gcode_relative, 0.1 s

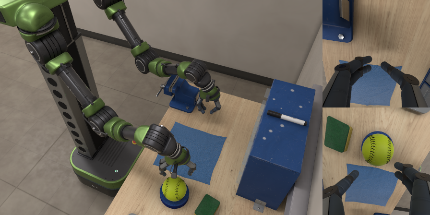R 704 -356 1027, -2 3 -100, -94 -34 1, 81, tips 0 -49 145, 12 48 147, -12 50 147. L 701 11 997, 0 1 -100, 100 6 0, 20, tips 0 19 145, 12 -18 146, -12 -18 146. Camera 920 -859 2020, -31 58 -75, 90 43 -4

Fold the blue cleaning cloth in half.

T1 G91 G1 X-1.3 Y15.3 Z-5.6 A0.8 B0.6 C-1.2 S58.5
T1 M100 (thumb) 0.0 3.2 0.0
T1 M100 (index) 0.0 -3.2 0.0
T1 M100 (middle) 0.0 -2.9 0.0
T2 G91 G1 X-2.3 Y-13.0 Z-4.3 A-0.2 B0.1 C-0.4 S19.9
